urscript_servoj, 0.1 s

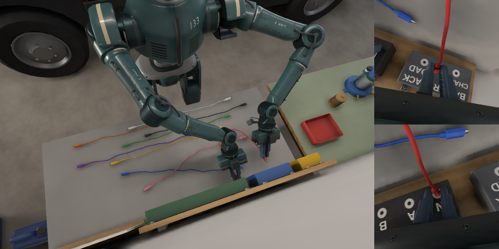R joints 79 -15 -122 55 -136 50 -73, 592 127 877, 71 10 -70, 0 99 14, 15. L joints 84 59 -118 106 -159 36 -86, 542 280 900, 70 -10 -71, 0 99 -14, 11. Torso joints 460. Base. Camera 639 -160 1760, -36 17 -92, 31 95 5
servoj([1.3829, -0.2612, -2.1331, 0.9515, -2.3735, 0.8775, -1.2817]) # right
rq_move(220) # right
servoj([1.4618, 1.0313, -2.0660, 1.8423, -2.7693, 0.6322, -1.5020]) # left
rq_move(228) # left
set_torso([0.460])
set_base([0.000, 0.000, 0.0000])

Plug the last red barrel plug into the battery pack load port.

servoj([1.3827, -0.2634, -2.1346, 0.9464, -2.3731, 0.8783, -1.2851]) # right
rq_move(196) # right
servoj([1.4618, 1.0316, -2.0659, 1.8433, -2.7695, 0.6328, -1.5021]) # left
rq_move(255) # left
set_base([0.000, 0.000, -0.0001])
